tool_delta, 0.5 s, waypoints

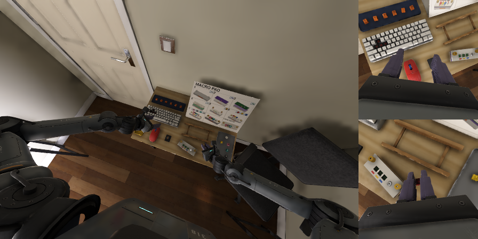R 170 818 128, -20 79 59, 94 0 33, 14. L -152 702 259, 45 81 38, 65 0 -76, 60. Base. Camera 902, 0 93 36, 100 0 0

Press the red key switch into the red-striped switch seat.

R529384531542500447486 L500500500
